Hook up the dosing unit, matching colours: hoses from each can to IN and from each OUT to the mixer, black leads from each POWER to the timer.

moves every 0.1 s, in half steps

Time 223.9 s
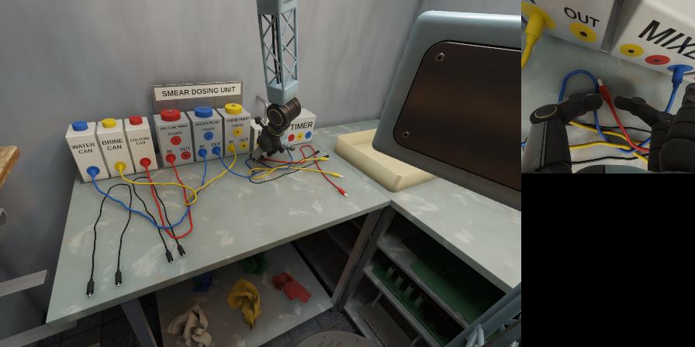C535 R519631464487588547579481559018t500479658i530625656m500520660r470625657e512460400

R505514510
R509508513499500502500
R510504515499500504500
R513502518498498506500t500499500
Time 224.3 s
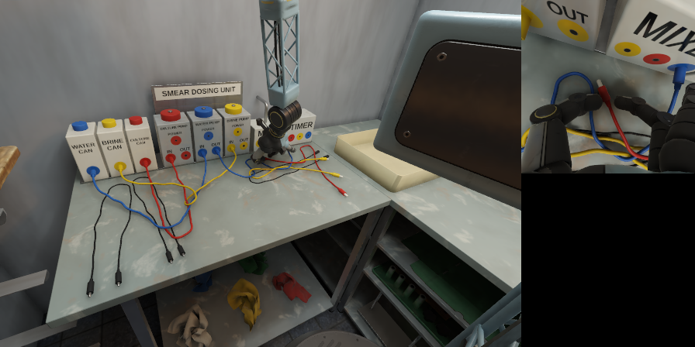C535 R520633466486587547580482558018t500479658i530625656m500520660r470625657e515462403

R515502519498498506500
R515500519498500506500
R513502514498500508500
R513502512
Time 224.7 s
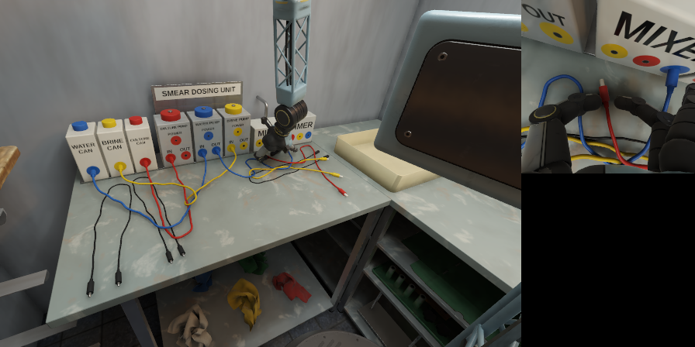C535 R523634470482587545580486558019t500478658i530625656m500520660r470625657e524462409

R515502513498500506500
R511502512498500506500
R511502512
R508502507499498502500t500501499e516504509
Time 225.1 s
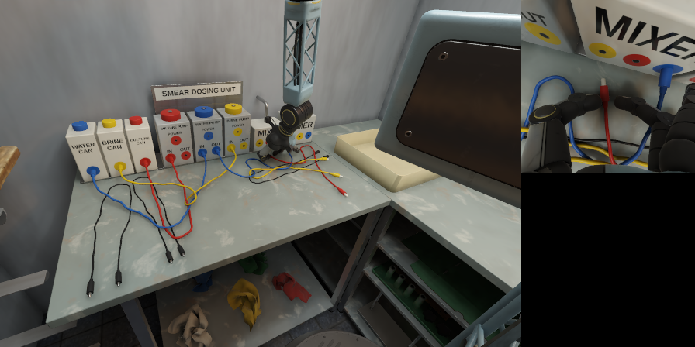C535 R526634473479587545580489559019t500478658i530625656m500520660r470625657e531462413

R503502503499498502500e511500505
R502500501499500502500e507502504
Rt500501500
hold
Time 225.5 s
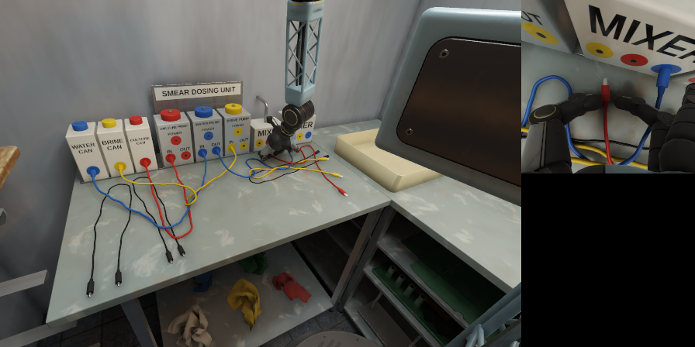C535 R526634473478587544580490559018t500478657i530625656m500520660r470625657e533462414

hold
hold
R502500499500498500500t500500501
R503498497500496500500
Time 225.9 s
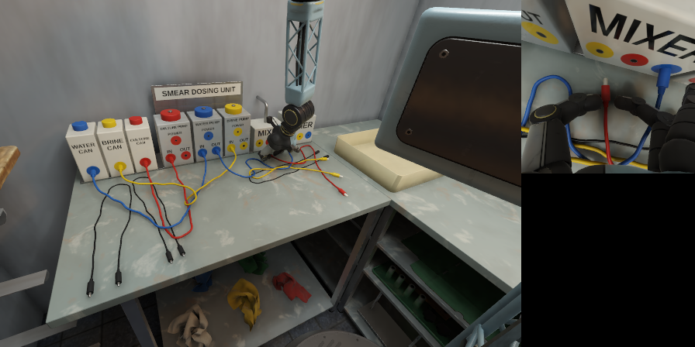C535 R526634473478587544580490560018t500479658i530625656m500520660r470625657e533462414

R503498497500496500500m500500501
hold
hold
hold
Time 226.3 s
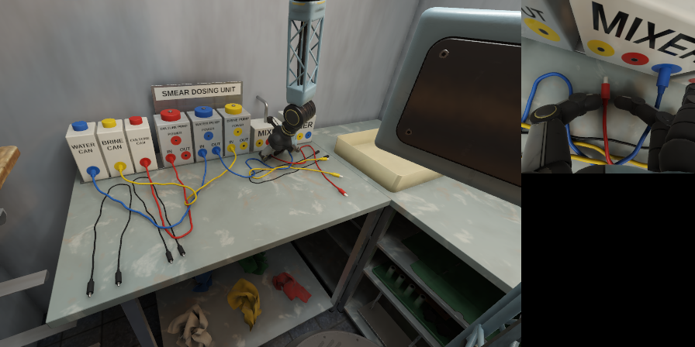C535 R526634473477587544578490561018t500478658i530625656m500520661r470625657e534462414

hold
Rt500504500m500496500
R498500501t500505500m500494500
hold
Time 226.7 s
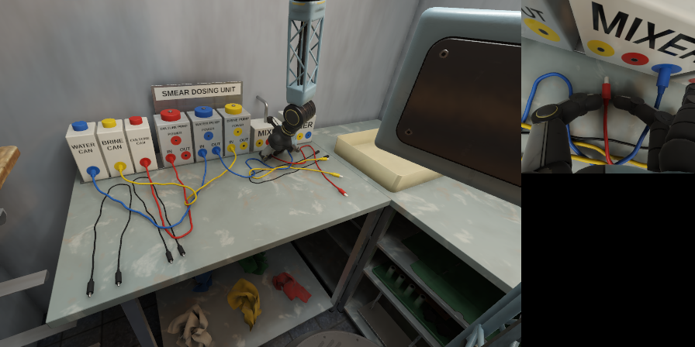C535 R526634473477587544579490561015t500480658i530625656m500518661r470625657e534462414

Rt500504499m500494499
Rt500504499m500494499
Rt500500499i500499501m500498499
Ri500495505m500497498r500496504
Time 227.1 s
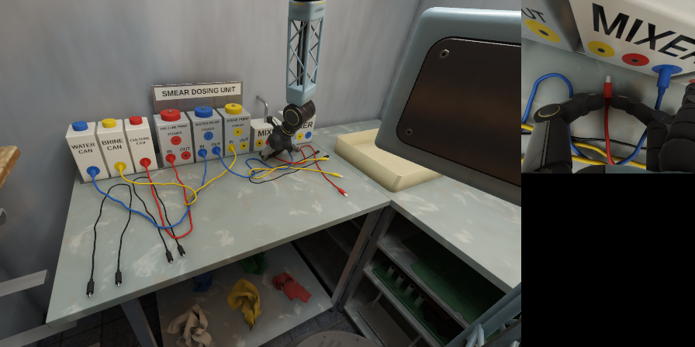C535 R526634473477587544579490561007t500483659i530625657m500513661r470625657e534462414

Ri500493506r500493506
Rt500503498i500493506m500496498
R500494500t500506497m500493496
R500478500t500507497i500496503m500491496r500496503
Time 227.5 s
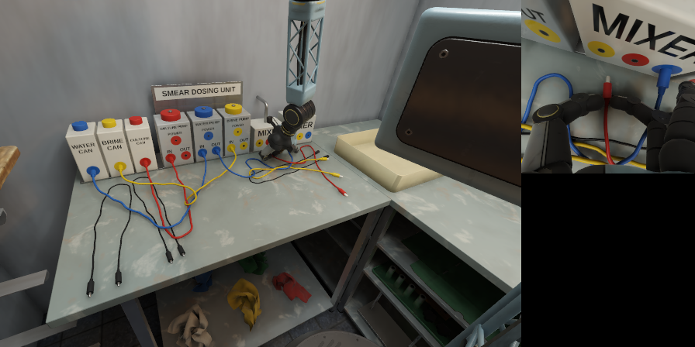C535 R526634473477587544579490561007t500482658i530618663m500513660r470618662e534461414

R502462501502502501500m500490495
R504452501504504501500t500507496m500489494r500497502
R508458500506510502500t500508496i500498501m500488494r500497502
R512476503512518503500i500498502m500487493r500497502e453492474
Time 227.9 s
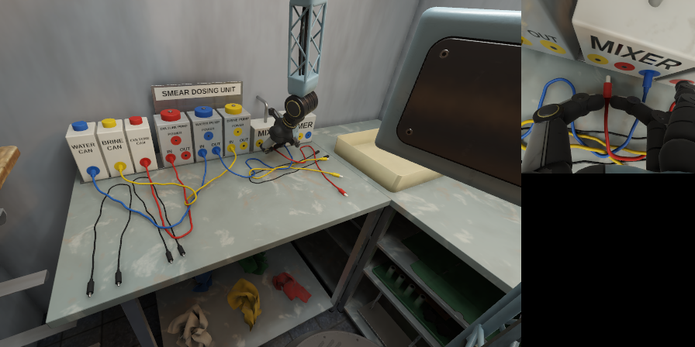C535 R527625473478586547581489558007t500482658i530615665m500513660r470615665e532454412

R515496506514524502500t500509495i500497502r500497502
R512510510514522502500m500486492
R509512513510514501500t500510494i500501499m500485491
R505508510i500499500
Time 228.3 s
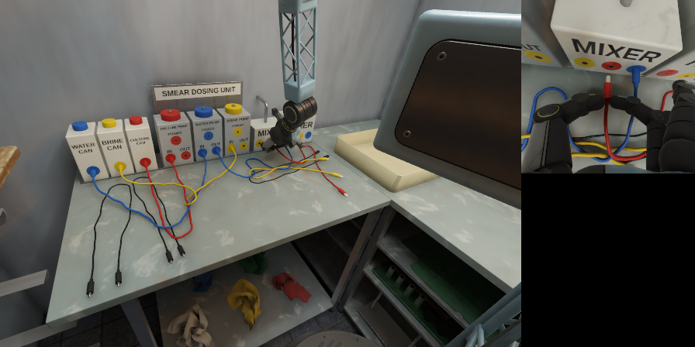C535 R530625475484581557589486544007t500483658i530612667m500513661r470612667e523458408

R501504504502502501500m500484491
R500500500502502501500t500511494m500483490r500499501
hold
R500500500t500512493i500499501m500482489r500498501
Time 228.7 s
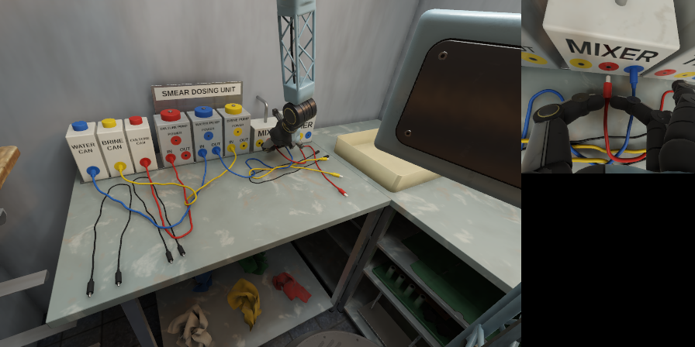C535 R530626476484580558589486543007t500483659i530611667m500513661r470611667e522459408

hold
Ri500510493m500481488r500511491
Ri500516488r500517487
Rr500514489
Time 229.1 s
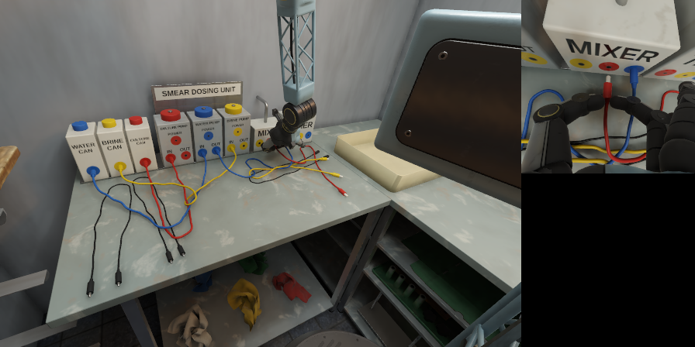C535 R530626476485580558589486543007t500483659i530621660m500513661r470622659e522460408

Rr500507494
hold
hold
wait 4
R496498505504498501500
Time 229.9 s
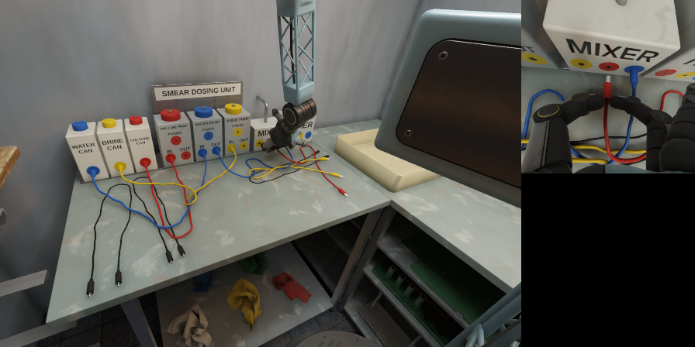C535 R530626476484580558589486543007t500483659i530626656m500513661r470626656e522460408

R494496513507496504500
R494498515505496504500
R496500513
R495500511502500501500
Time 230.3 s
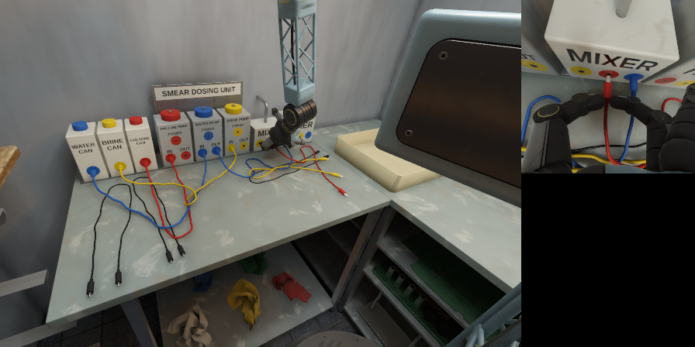C535 R529625479482578560588486545007t500483659i530626656m500513661r470626656e523461408

R495500509
R495500511
R496500515
R494498513
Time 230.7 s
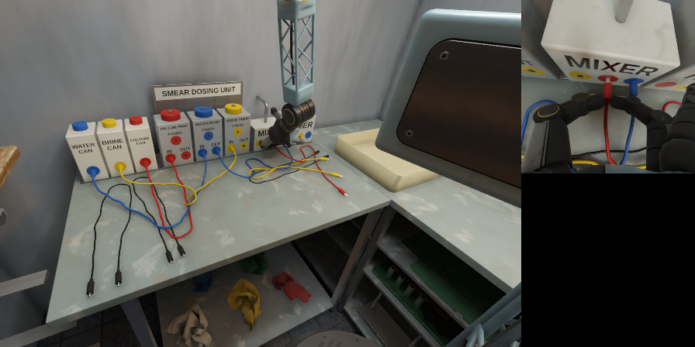C535 R528626481482577561588486545007t500482659i530626656m500513660r470626656e523461409

R495498511
hold
R495500509
hold
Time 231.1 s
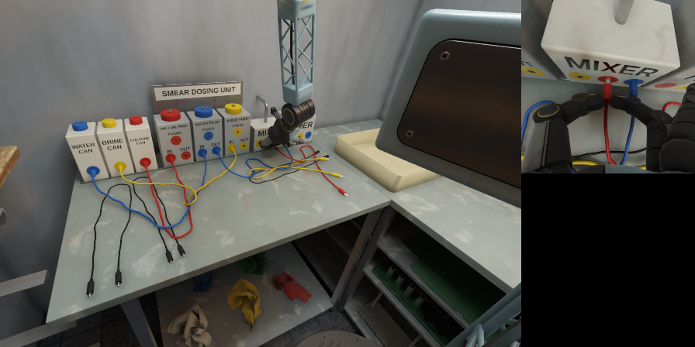C535 R527625482482577561588486545007t500482659i530626656m500513660r470626656e523461409

hold
hold
hold
R499500504t500506497m500490495
R499500502t500500501m500499500
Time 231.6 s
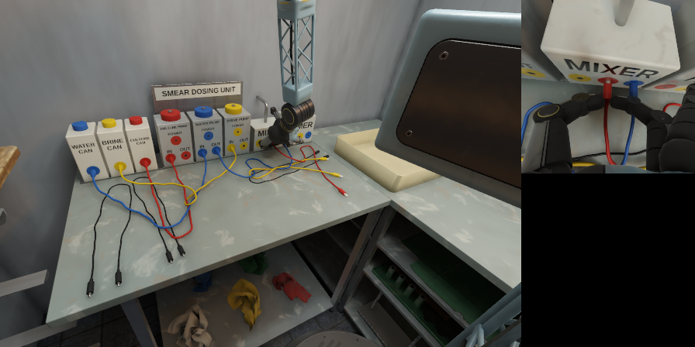C535 R527626482482577561588486545007t500482659i530626656m500512660r470626656e523461409

Rt500499500m500501500
R499500502502500501500
R501502498513498504500t500498500m500502500e476528489
R502504492529496508500t500498500m500502500
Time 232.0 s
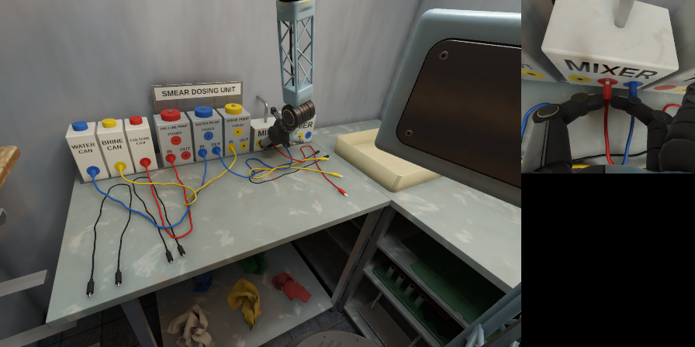C535 R528626482480574564588485545009t500481659i530626656m500514661r470626656e522464408

R501504488538494511500t500496500m500503500
R505504489545494511500t500498500m500503500
R507506490547494512500t500500499i500499500r500499501
R505506491542496512500i500499501
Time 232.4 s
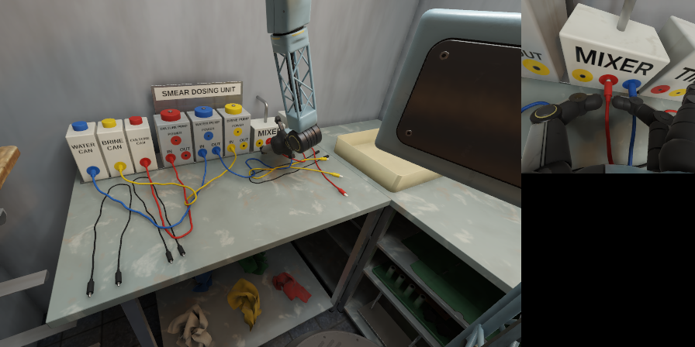C535 R528626480472551581588479543015t500479659i530626656m500517661r470626656e516480405

R504504493531496509500t500502499
R504502495519498506500e498548493
hold
R499500498504500501500
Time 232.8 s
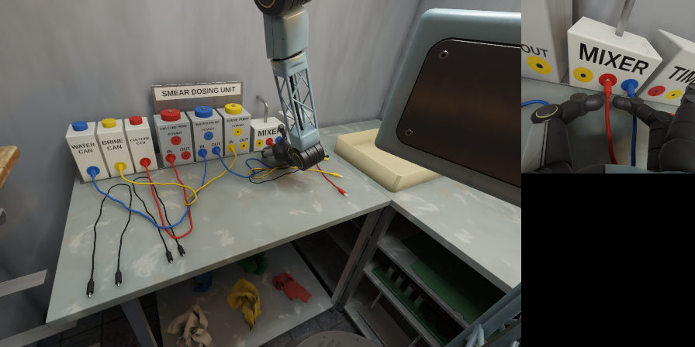C535 R528626479469537587588476542013t500480658i530625657m500517661r470625656e516491404

hold
hold
Rt500502500m500497499
Rt500505500m500494499
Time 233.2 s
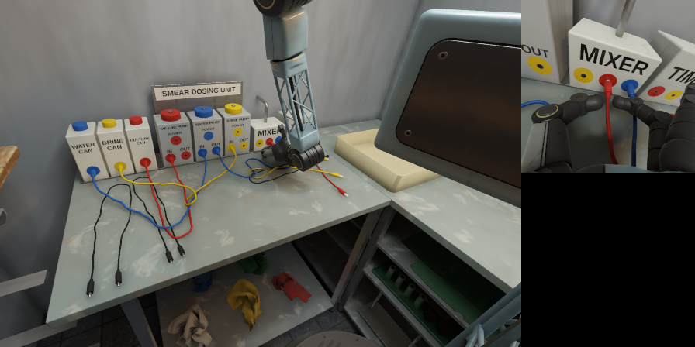C535 R528626479469536588588476541011t500481658i530625657m500516660r470625656e516491404

hold
Rt500504500m500495500
Rt500504500m500495500
Rt500504500m500495500
Rt500504500m500494500
Rt500505497i500499501m500491495r500498502
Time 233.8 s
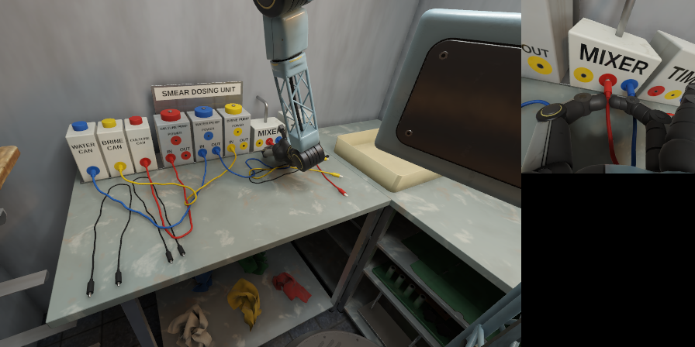C535 R528626479469536588588476541002t500486659i530625657m500511661r470625656e516491404

Rt500514490i500496504m500477484r500493506
Rt500523483i500492507m500465471r500493506
R499500502t500524482i500491507m500463468r500492506
R495498511i500492507r500492506
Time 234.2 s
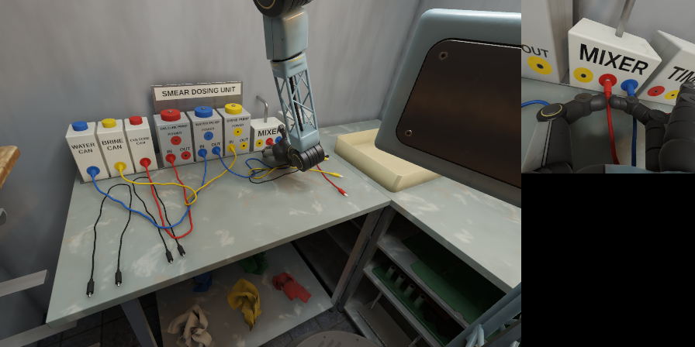C535 R528626479469536588588476541000t500487658i530618663m500510661r470618662e516491404

R492498521i500492506r500492506
R488496528i500492505r500492505
R487494532i500492505r500492505
R482494534i500493504m500462469r500492505
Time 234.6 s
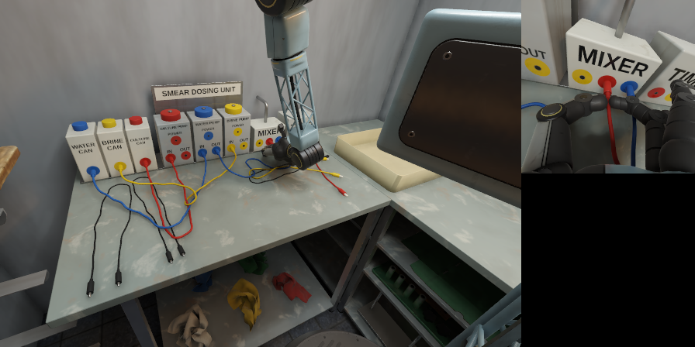C535 R528626481469536588588476541001t500487658i530608670m500511660r470608669e516491404

R485496531i500492505r500492505
Ri500493504r500492505
R488496528
R491498522
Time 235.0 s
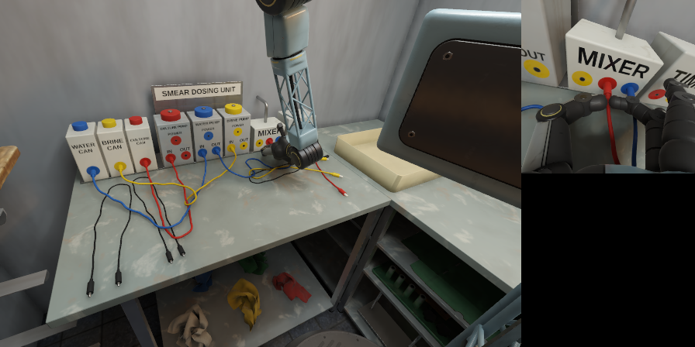C535 R528626481469537588588476541001t500486658i530600674m500511660r470600675e516490404

R496498515i500497501r500498501
hold
R494498515
Ri500497501
hold
R494498513m500463470
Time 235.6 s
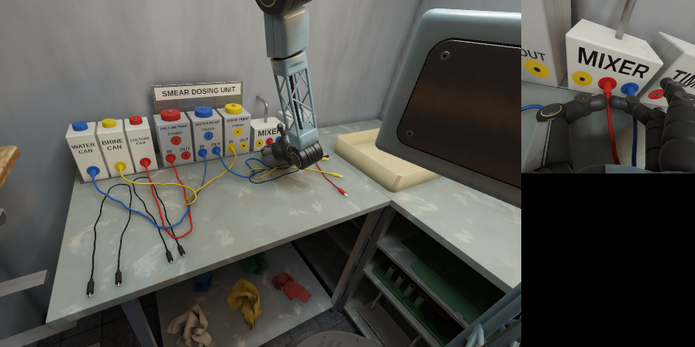C535 R528626481469536588588476541001t500486658i530596676m500511660r470598676e517490405

R498498508t500517488i500507497m500472479r500507496
R501498502t500503496i500517491m500491493r500519488e495500496
Rt500493500i500526484m500507499r500519488
R499498502t500491501i500521485m500510500r500516489
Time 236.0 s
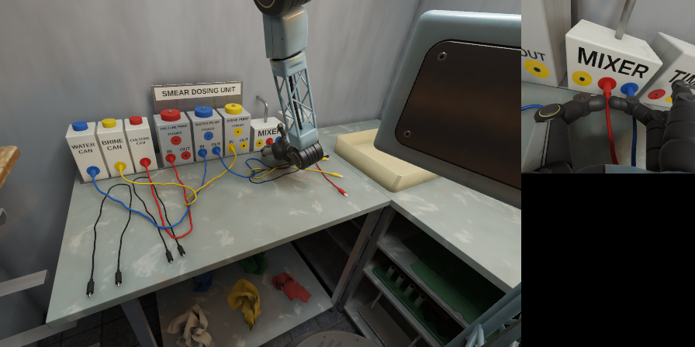C535 R528626481469536588588476541002t500485657i530611668m500510659r470612667e516491404

R500498500t500491501m500512501r500512490
R501494496t500495501i500505496m500507501
R504484487498496499500t500498500m500502500
R507474477496490499500m500499500
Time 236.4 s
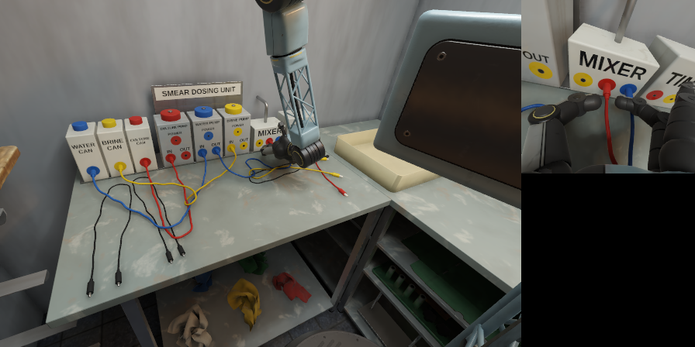C535 R528623479467537587587476543020t500477658i530621660m500521660r470624657e516489404

R513470470493478496500t500501500i500505496
R520472466490464493500e496480499
R526476468487450488500e490496493
R529482467484444485500e497504497
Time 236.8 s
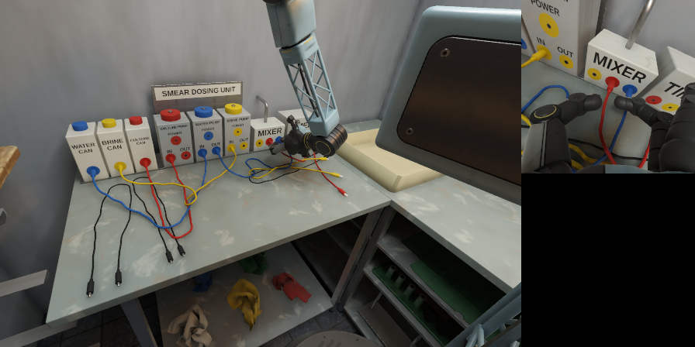C535 R531618473450545574573475564018t500478658i530624657m500520660r470624657e514484404

R530484467484440485500e510506507
R533484466484434483500e512514508
R535486466487432482500e511526505
R535486466491432481500e508530502
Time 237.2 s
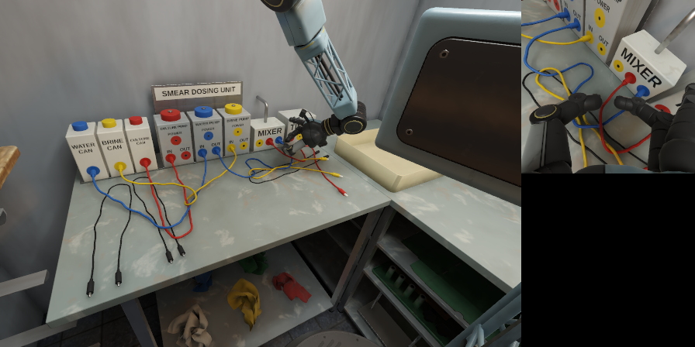C535 R537615465430560539532477592018t500478658i530625657m500520660r470624657e516487404

R537490467493430481500e508542500
R536490469495430482500e507546498
R537494467498430485500e506548495
R537494467500430487500e512536501
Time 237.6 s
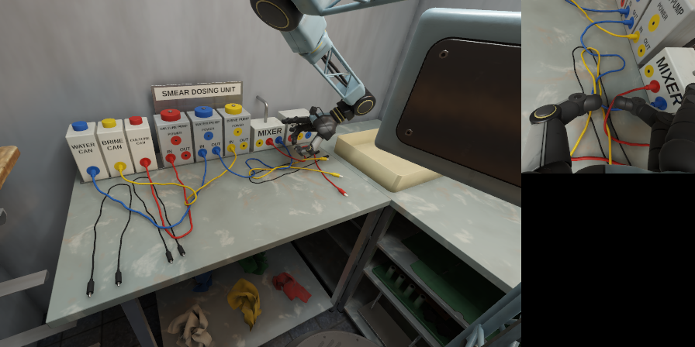C535 R546613455430571496473479594018t500478658i530625657m500520660r470624657e517496404

R538496469501430490500e527508516
R539498472500430492500e528498519
R542500471500428494500e525498516
R543504469500428494500e513512506
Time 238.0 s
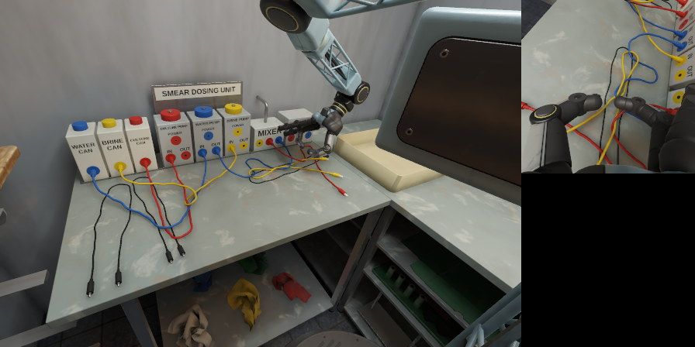C535 R555612448446575463428482567018t500478658i530625657m500520660r470624657e522497407

R541504473499428496500e508516502
R544508471499428498500e506512502
R546510472496428499500e498520493
R548512472494430498500e483538478
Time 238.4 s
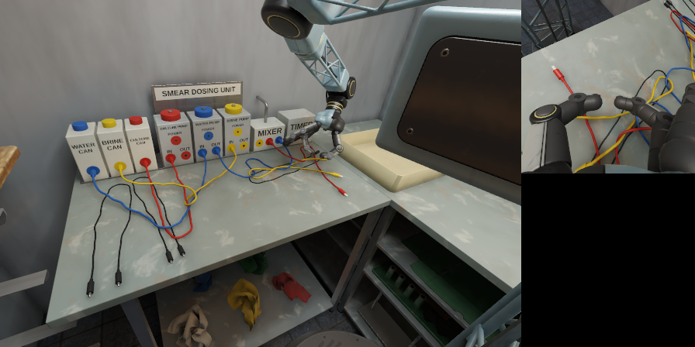C535 R566614441474575440404483521018t500478658i530625657m500520660r470624657e522500406

R546514472495430496500
R546516470495430496500
R549520468497434497500
R551522469497442497500
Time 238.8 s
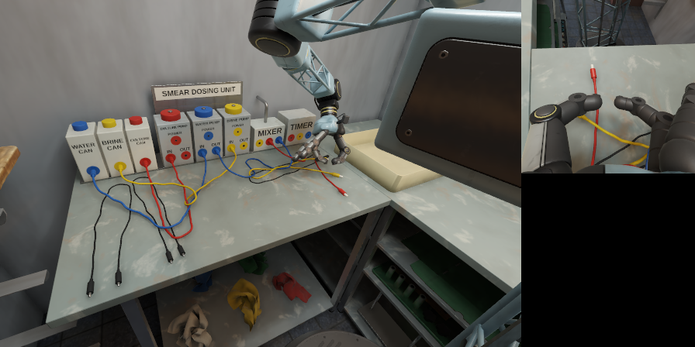C535 R577617435507574433405485474018t500478658i530625657m500520660r470624657e515509399

R541524474499456498500
R527524481501472498500
R514518487
R506510493500496500500
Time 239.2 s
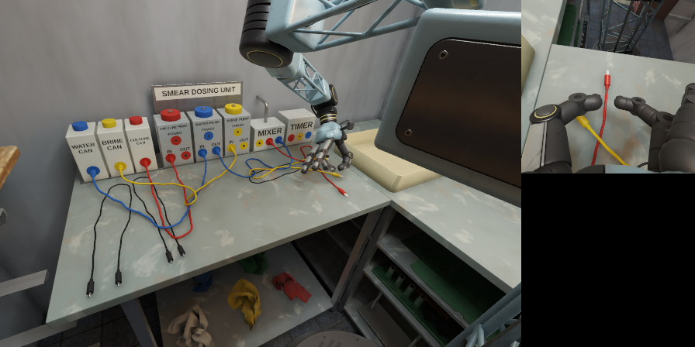C535 R583622431519573435411486458018t500478658i530625657m500520660r470624657e511515393

R502506499500498500500
R500502500
hold
hold
hold
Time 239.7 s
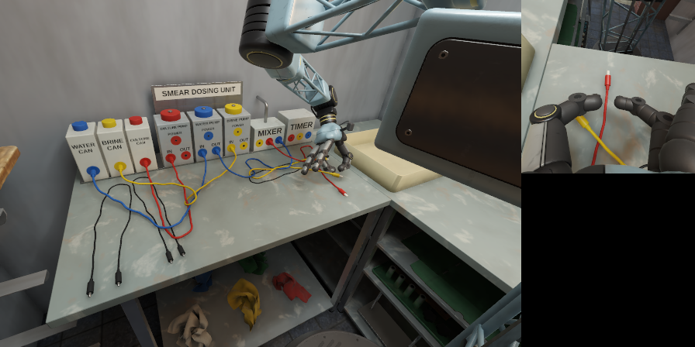C535 R583622431520573435411486457018t500478658i530625657m500520660r470624657e511515393

R506514481506500502500
R511528462510502501500
R514534452510502501500
R513536456510500501500
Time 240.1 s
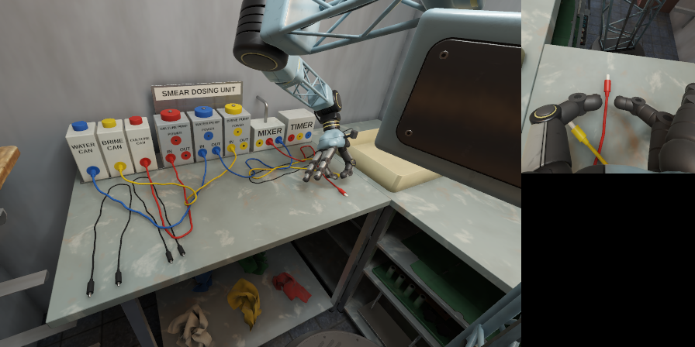C535 R585627424519577439411488457018t500478658i530625657m500520660r470624657e507516390

R508538471508500500500
R503534484
R502526494502500501500
R501518498
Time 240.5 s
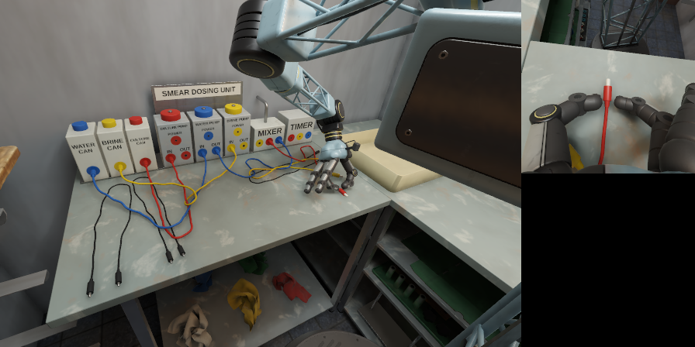C535 R586634420518579442411489457018t500478658i530625657m500520660r470624657e506519388

R500510500
R498506499
R498506499
Rt500499501
hold
Rt500498502
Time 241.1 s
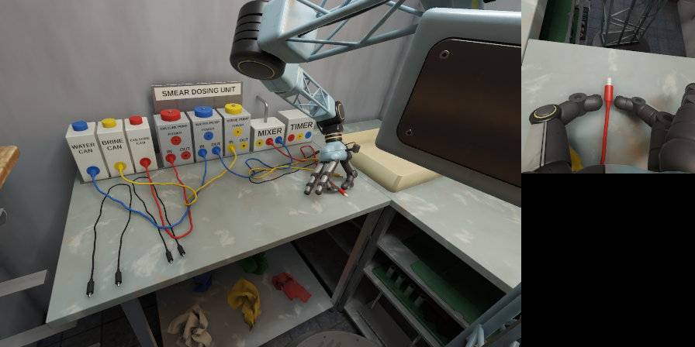C535 R586635420519580443410490457017t500479657i530625657m500520660r470624657e506520387

Rt500500502m500498500
Rt500503501m500495500
hold
Rt500504501m500495500
Rm500495500
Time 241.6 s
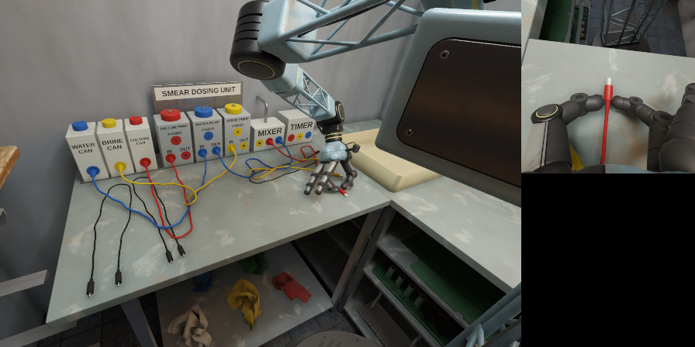C535 R586635420519580443411490457010t500481657i530625657m500515660r470624657e506520387

Rt500503501m500495500
Rt500498501m500499500
Rt500500499i500496503m500497498r500497503
Ri500493506m500497497r500494505
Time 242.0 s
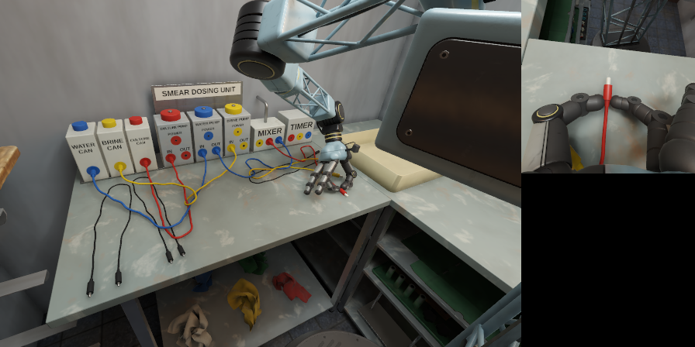C535 R586635420519580443411490457008t500482657i530624657m500513660r470624657e506520387

Rt500502500i500493506m500496498r500493506
Ri500492506r500492506
Ri500492506r500492506
Ri500492505r500492506
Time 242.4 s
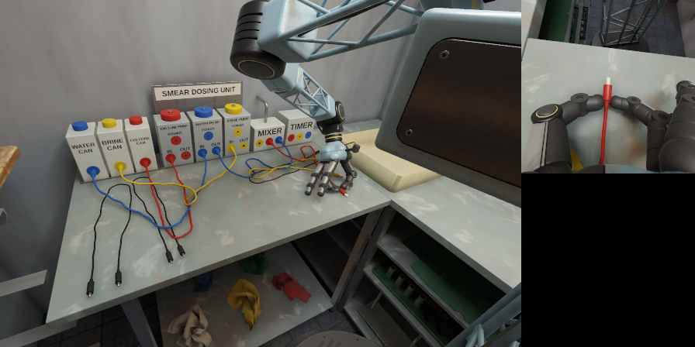C535 R586635420518580442411489457008t500482657i530615665m500513660r470620661e507519388

R498502499t500503499i500493505m500495497r500492506
R498488499t500507497i500494503m500489494
R501468498t500511495i500494504m500483491r500492506e487488494
R499452496501502498500t500512494i500493504m500482490r500492505e483480493
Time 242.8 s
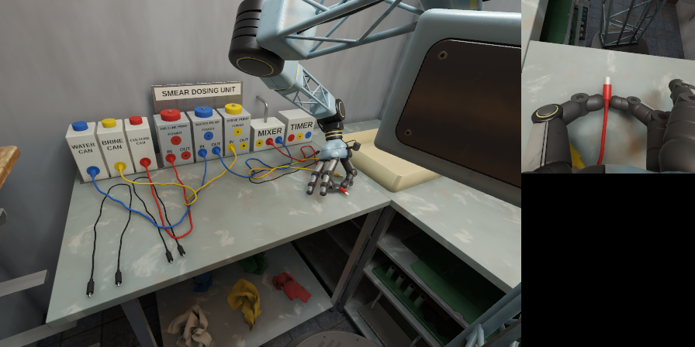C535 R586632420518580442411489456007t500482658i530606670m500512660r470613666e505518387

R494450492500506500500t500509495i500492505m500487493r500492505
R482460482498516499500t500506497i500492504m500492496r500492505
R470474468499528498500i500494503r500492505
R453488453499542498500t500507496i500496502m500491495r500492505
